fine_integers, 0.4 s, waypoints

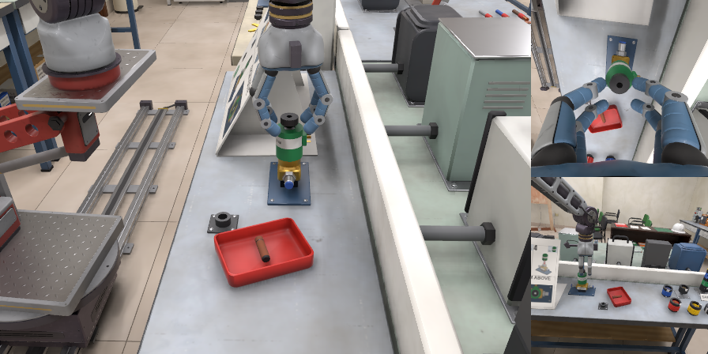R 809 -346 129, 0 0 -100, 97 23 0, 36, tips 19 -26 147, 18 26 147, -18 25 146, -18 -25 146. Base. Camera 866 -1019 463, -12 83 -54, 99 13 -2
80928,-34602,12885,19529,24561,14,3554,1891,-2583,14703,1842,2570,14660,-1842,2490,14632,-1842,-2528,14646,0,0,0

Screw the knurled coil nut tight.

82174,-33561,12922,6602,30651,-80,3483,1891,-2574,14704,1842,2505,14644,-1842,2522,14640,-1842,-2487,14654,0,-1,-1
